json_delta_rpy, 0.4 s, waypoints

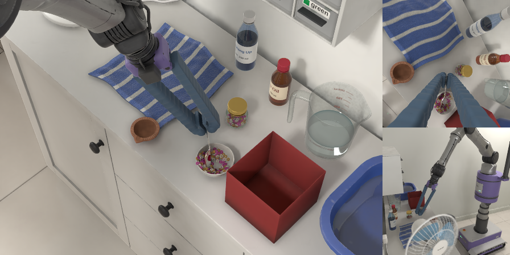R 917 175 55, 35 -19 -92, 65 -66 38, 0. Camera 293 -381 1191, 42 40 -81, 68 -74 -1

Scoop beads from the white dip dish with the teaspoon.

{"arm": {"position": {"x": 2.5, "y": 0.8, "z": -1.2}, "rotation": {"roll": 4.2, "pitch": 10.6, "yaw": 3.9}}}
